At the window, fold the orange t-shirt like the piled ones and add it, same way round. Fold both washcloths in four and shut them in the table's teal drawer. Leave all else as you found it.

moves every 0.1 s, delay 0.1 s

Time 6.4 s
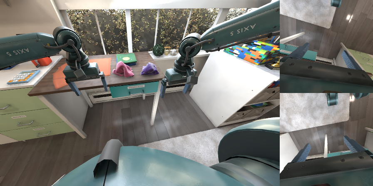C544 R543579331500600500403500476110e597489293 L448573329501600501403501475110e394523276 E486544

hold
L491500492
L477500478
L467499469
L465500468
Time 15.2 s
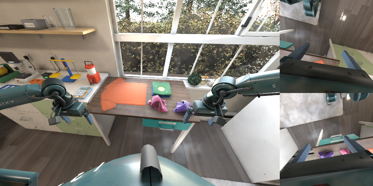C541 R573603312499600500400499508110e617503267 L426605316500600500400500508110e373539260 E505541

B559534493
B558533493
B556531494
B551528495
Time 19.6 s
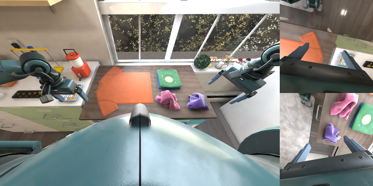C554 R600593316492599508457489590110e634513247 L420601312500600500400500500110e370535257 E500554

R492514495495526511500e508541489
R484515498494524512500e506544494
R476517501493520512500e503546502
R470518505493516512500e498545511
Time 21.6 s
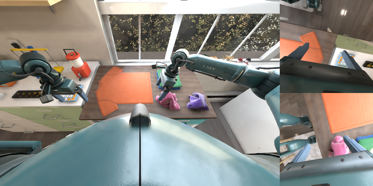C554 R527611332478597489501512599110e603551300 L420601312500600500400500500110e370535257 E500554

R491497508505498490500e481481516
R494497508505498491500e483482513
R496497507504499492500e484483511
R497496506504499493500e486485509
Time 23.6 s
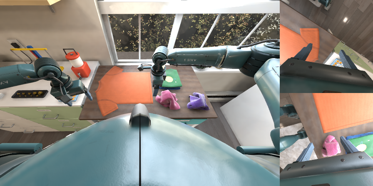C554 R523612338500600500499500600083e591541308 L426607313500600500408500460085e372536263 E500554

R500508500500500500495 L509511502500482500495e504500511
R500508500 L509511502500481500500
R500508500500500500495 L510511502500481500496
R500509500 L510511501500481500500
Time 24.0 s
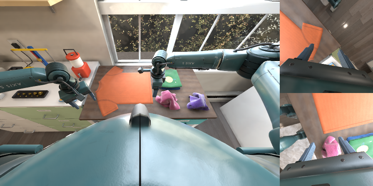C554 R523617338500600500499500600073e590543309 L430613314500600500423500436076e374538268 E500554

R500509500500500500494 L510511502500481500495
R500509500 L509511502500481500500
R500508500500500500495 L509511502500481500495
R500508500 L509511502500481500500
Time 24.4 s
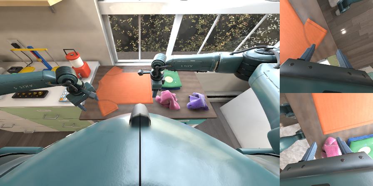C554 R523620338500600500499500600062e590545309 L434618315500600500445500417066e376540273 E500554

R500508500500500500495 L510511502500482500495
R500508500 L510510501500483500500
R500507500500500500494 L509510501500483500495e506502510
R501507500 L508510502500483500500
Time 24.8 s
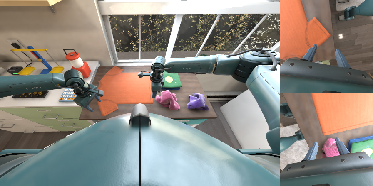C554 R523624338500600500499500600052e589546308 L438622316500600500465500406057e378542276 E500554

R501507500500500500495 L507509502500484500495
R500507500 L507508501500485500500
R499506500500500501495 L507508501500487500495
R500505500 L507507501500488500500
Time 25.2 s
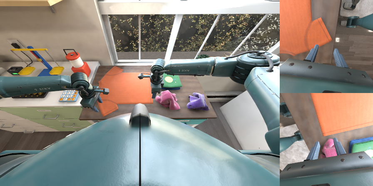C554 R523627338500600500499500600041e589548308 L441626316500600500491500400046e381545280 E500554

R501504500 L506506501500489500500
R501503500 L503504501
L501501500500498500500
L500500500
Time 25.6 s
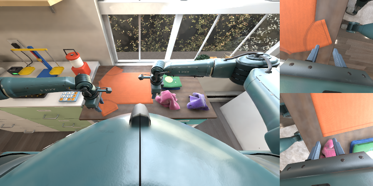C554 R523628338500600500499500600041e589549308 L443628317500600500501500400046e382546282 E500554

hold
R500501500 L500501500
R500506501 L500506500
R499513501500500500497 L500513500
R499518501 L500518500
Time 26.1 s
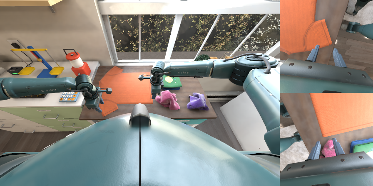C554 R523631338500600500499500600041e588550308 L443631317500600500501500400046e383547282 E500554

R500520501 L500520500
R500521502 L500522499
R500523502 L500522500
R500522502 L500522500
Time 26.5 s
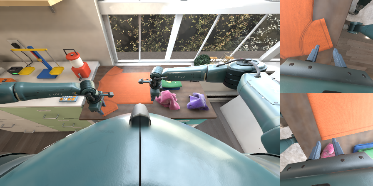C554 R523639339500600500499500600038e587554308 L443639317500600499501499400046e384550283 E500554

R500521501 L500521500
R500519501 L500518500
R500515501 L499515500
R500509501 L500509500
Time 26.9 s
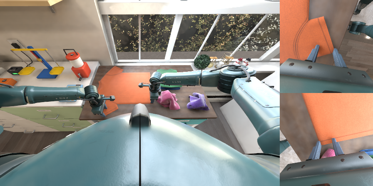C554 R523648339500600500499500600038e584560307 L443648317500600500501500400046e386555284 E500554

R500503501500500500497
hold
R500501500
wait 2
R500503500 L500506499
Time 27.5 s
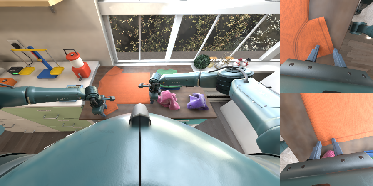C554 R523649340500600500499500600035e583560308 L443648317500600500501500400046e386555285 E500554

R500504500 L500508499
hold
hold
R500503501499500500496 L500505500499500500494e502499503
R500502502499500500492 L500503502499500500490
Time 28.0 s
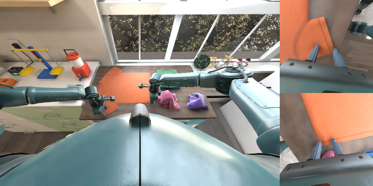C554 R523649340500600501499499600034e583560308 L443648318500600501501501400046e387555285 E500554

R500502503 L499502503
R500502501499500500495 L499502502499500500493
R500502502 L499502503
R500502502499500500496 L500502503500500500494
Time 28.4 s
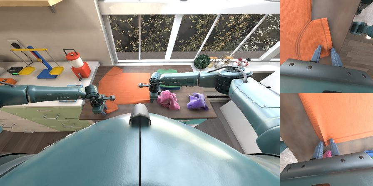C554 R523649341500600500499500600022e583560308 L443648319500600500501500400029e387554286 E500554

R500502503 L500502504
R500502502500500500495 L499502503500500500494
R501502503 L499502504
R501502503500500500497 L499502503499500501494
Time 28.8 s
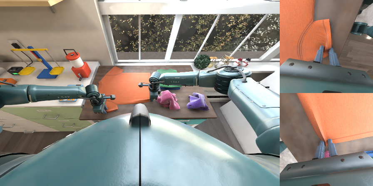C554 R523649342500600500499500600013e582560308 L443648320501600500501500400018e387555286 E500554

L499502504
R500502503500500500497 L500502503500500500496
R500502503 L500503504
R500502503 L499503503500500500495
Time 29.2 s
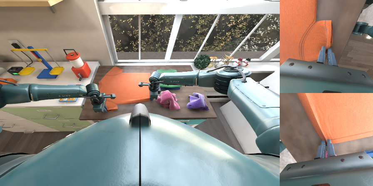C554 R523649343500600500499500600006e582560308 L443648321500600500501500400007e388555287 E500554

L499502503
hold
R501502501
hold
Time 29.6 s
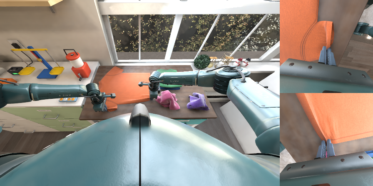C554 R523649344500600500499500600006e581560308 L443648322500600500501500400004e388555287 E500554

hold
R501498500 L500498500
R501494499 L500495499
R500493497500501500495 L500493497
R500493495 L500492495
R500495493 L500494493
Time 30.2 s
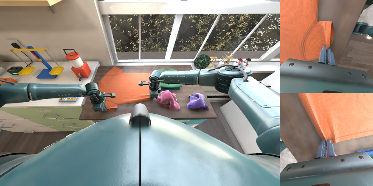C554 R523647342500600500499500600004e583559308 L443645321500600500501500400004e387553286 E500554

R500496491 L500497491
R500497488 L500498488
R500498485499500500500 L500498485499500500500
R500498482 L499498482
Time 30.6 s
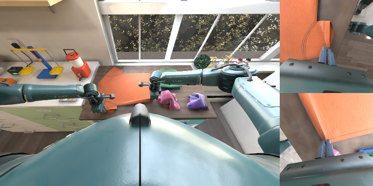C554 R523645338500600500499500600004e586558307 L443644317500600500501500400004e385553283 E500554

R500498481 L500498481
R500499480 L500498480
R500499480 L500499479
R500499480 L500499480
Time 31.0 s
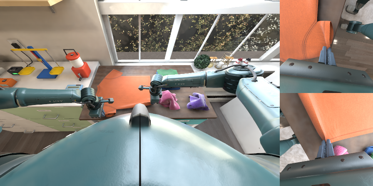C554 R523644331500600500500500600004e588558306 L443643310500600500501500400004e383553281 E500554

R500499481e505497499 L500499481
R501500483 L501499483
R500500485 L500500485e497497497
R500500487 L500500487e498499497
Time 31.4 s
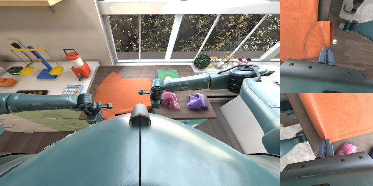C554 R524644323500600500499500600004e591557306 L443642301500600500501500400004e381553277 E500554

R500500490 L501500491e498500497
L500500495
hold
hold
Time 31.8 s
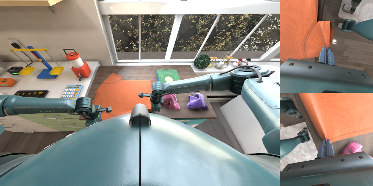C554 R523644319500600500499500600004e591557305 L443643297500600500501500400004e380553276 E500554

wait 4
Re500501501 Le499501499
Re501503501 Le498503499
R500499499e502504501 Le498504498
Re503505501 L500499500e497506497
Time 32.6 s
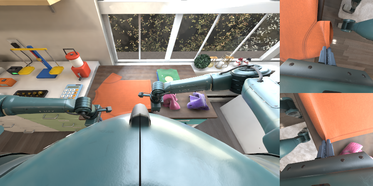C554 R523642319500600500499500600004e592556305 L443641297500600500501500400004e379552276 E500554

Re503506501 Le497507497
Re503507501 Le496508497
Re503508501 Le496509496
Re503509501 Le496511496
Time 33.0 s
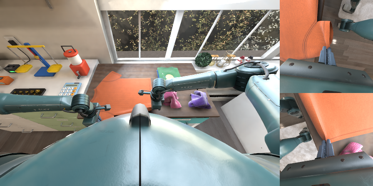C554 R523636318500600500500500600004e593553305 L443635297500600500501500400004e378549274 E500554

Re504509501 Le496511496
Re504510500 Le496512496
Re503509500 Le497512496
Re502508501 Le497511497
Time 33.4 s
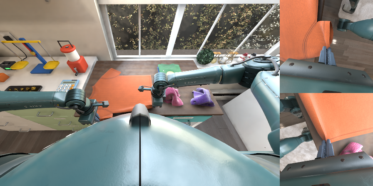C554 R523627318499600500500500600004e595549306 L443626297500600500501500400004e377546272 E500554

R500500500e503509501 Le497512497
Re503511500 Le497513496
Re503510500 L500500500e497513496
Re502510500 Le498513497
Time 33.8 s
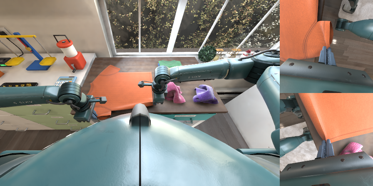C554 R523618318499600500500500600004e596544306 L443617297500600500501500400004e375543271 E500554

Re502510500 Le498513497
R500501500e501508500 L500501501e498510498
Re501507500 Le499508499
Re500505500 Le499506499
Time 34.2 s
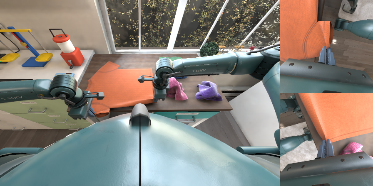C554 R523611319500600500500500600004e597540306 L443610297500600500501500400004e375540270 E500554

Re500504500 Le499504499
hold
hold
hold
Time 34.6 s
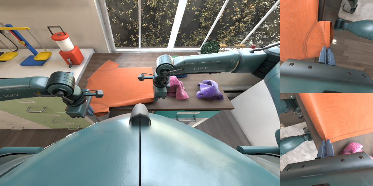C554 R523609319500600499500501600004e597539306 L443608297500600500501500400004e375539270 E500554

R500499500499498499500 L500496500499499500500
R500498500497497499500 L500490501498498500500
R500497501496498500500 L499487503497499500500
R500496501496499500500 L499486505496500500500
R500496502495500500500 L500484508495500500500
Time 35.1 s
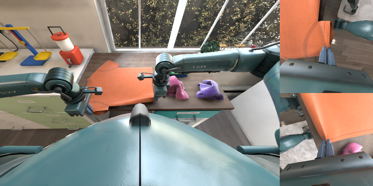C554 R523608319500600495497505600004e596539306 L443604298500600496502496400004e375537270 E500554

R500495503494500500500 L500483511495500500500
R500496504494500500500 L499484515495500500500
R500496505494500500500 L499484518495500500500
R500497507493500500500 L500485522495500500500
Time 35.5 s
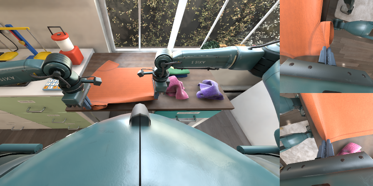C554 R523606320501599487497513599004e595539307 L443596303501599489502489401004e377535274 E500554

R500497508493500500500 L499486525495500501500
R499497509493500499500 L499488529494500500500
R500498509493500499500 L499491532494500500500
R500499510492500500500 L499494535494500500500e516496522
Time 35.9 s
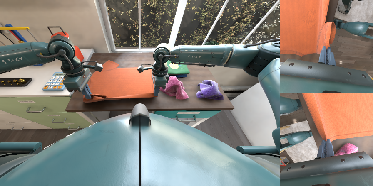C554 R523605324501597476497524597004e591540308 L442590315501598480502480402004e382534283 E500554

R500500510492500500500 L499496536494500500500e519495523
R500501510493500500500 L499500536495500500500
R499501511493500500500 L499503536495500501500
R499501511492500500500 L499506534494500500500
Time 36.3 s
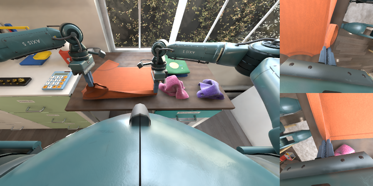C554 R523603328501594466497534594004e587541310 L442588330501596472502472404004e391531293 E500554

R500504509492500500500 L498510533494500500500
R500504509493500500500 L498513530495500500500
R500504508493500500500 L499515527495500501500
R499505506493500500500 L499517523495500501500
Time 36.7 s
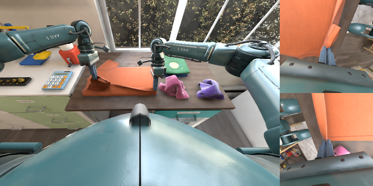C554 R523605332501589455497545589004e581543312 L442592344501593463502463407004e402535302 E500554

R500506506494500499500 L499517520495500500500
R500505505494500500500 L499517516496500500500
R500505503494500500500 L500517512496500500500
R500505502495500500500 L500516509496500500500
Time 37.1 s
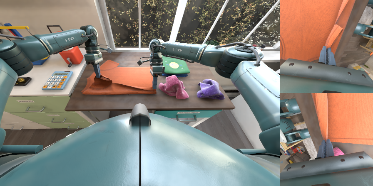C554 R523607334501584446497554584004e576546313 L441600352501590456502456410004e413540308 E500554

R500504501495500500500 L499515506496500500500
R500504501496500500500 L499514504497500501500
R500504501496500500500 L500512502498500501500
L500507501499500500500
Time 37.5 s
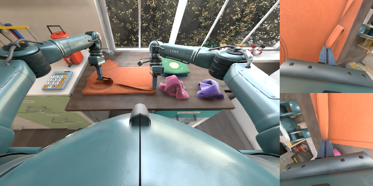C554 R523608335501581441497559581004e573548313 L441605354501588452502452413004e419543310 E500554

hold
hold
hold
L500501496
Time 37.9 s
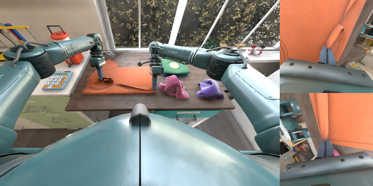C554 R523609335501580440497560580004e571548313 L441607354501587451502451413004e420544310 E500554

L500501491499500500500
L500500491
R500500500500500500510 L501500494500500500510
R500500500500500500507 L500500498500500500508
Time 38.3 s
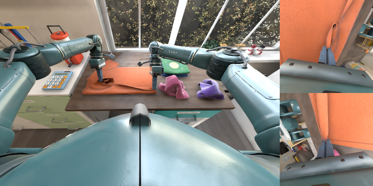C554 R523609335501580440497560580009e572548313 L441607351501587451502451413010e416544309 E500554

R500499501500500499512 L500499500500500500512
R500498502 L500499501
R500497503500500500520 L500499502500500500521
R500497504 L500498503
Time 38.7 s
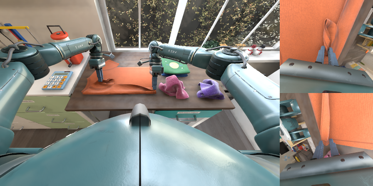C554 R523608336502580440498560580025e571548313 L441607351501587451502451413014e416544309 E500554

R499496505500500500503 L500498504500500500523
R499497507 L500498508
R500497510 L499497511500500500511
R500497513 L500497515
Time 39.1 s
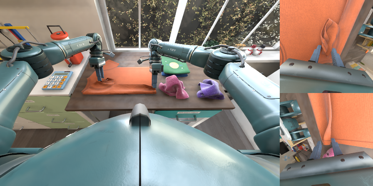C554 R523607339502580440498560580033e567547314 L441606355501587451502451413038e421544311 E500554

R500497515500500500503 L500497518
R500497515 L500498517
R500496512 L500497511e547505505
R500497507 Le531503502
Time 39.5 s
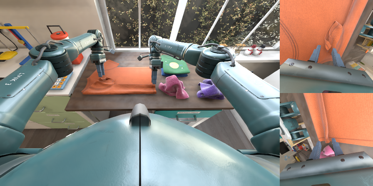C554 R523605345502579439498561579036e559547314 L441605361501587450502450413038e439546314 E500554

L500498501500500500503
hold
hold
hold
hold
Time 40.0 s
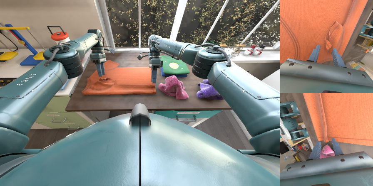C554 R523606346502580440498560580036e558547314 L441605361501587450502450413041e442547314 E500554

R499498504505500501500 L499499506504500501500e482495500
R499497507510500501500 L499498510508500501500e467489500
R499495509513500500500 L499495512510500500500
R499495511514500500500 L500495513511499499500
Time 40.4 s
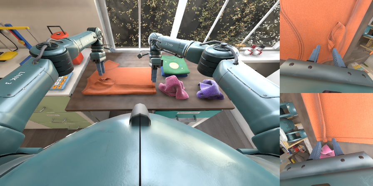C554 R522604348502587450497550586036e564544315 L441604365500591459502459409041e432543314 E500554

R499494513515500500500 L500494516513499500500
R500494513516500500500 L500494517513500500500
R499494513517500501500 L500493518513500500500
R499494513517500501500 L500494518514500500500
